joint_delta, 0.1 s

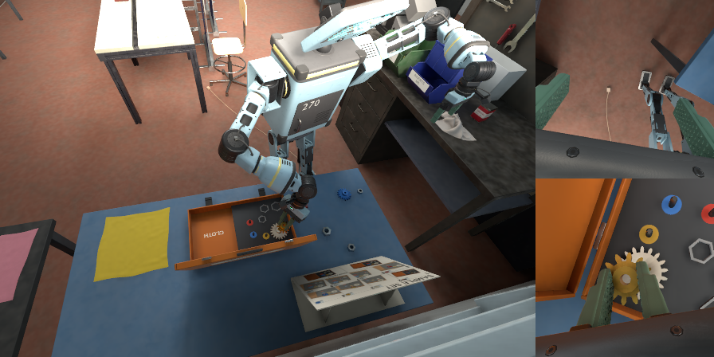R joints 94 53 -106 100 -121 87 -53, 474 -401 119, 13 -46 -88, -96 -28 0, 25. L joints -20 131 28 94 125 -80 21, 440 406 378, 0 0 -100, 0 -100 0, 110. Torso joints 511. Base. Camera 790 -706 1041, -49 32 -81, 48 88 5

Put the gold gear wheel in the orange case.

R482552491497481467478490 L499500500499500500500500 B500500500
